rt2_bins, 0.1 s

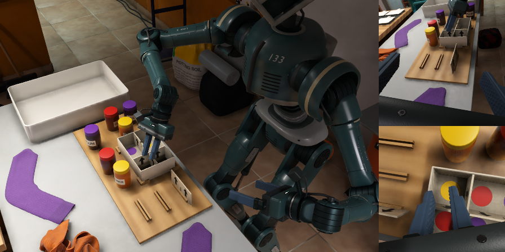R 493 -78 103, 44 17 -88, 37 -93 0, 20. L 392 295 236, 32 -90 -29, -90 -18 -41, 110. Base. Camera 852 754 993, -40 -64 -65, -85 53 0

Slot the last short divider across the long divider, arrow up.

0 126 135 128 127 128 141 208 128 128 128 128 128 128 0 128 128 128
